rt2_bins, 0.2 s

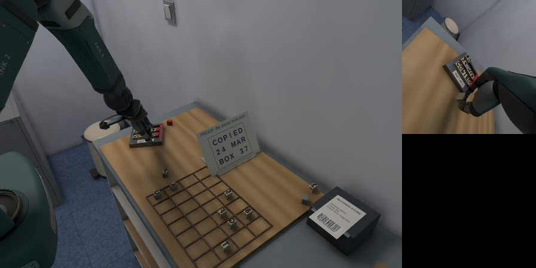R 486 300 76, 22 -24 -94, 47 88 -11, 9, tips 15 28 124, 15 61 126, 7 44 72. Base. Camera 207 -482 655, 43 69 -58, 82 -57 -6

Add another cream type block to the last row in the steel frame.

0 142 168 129 128 143 123 238 128 128 128 128 128 128 128 128 128 128 128 128
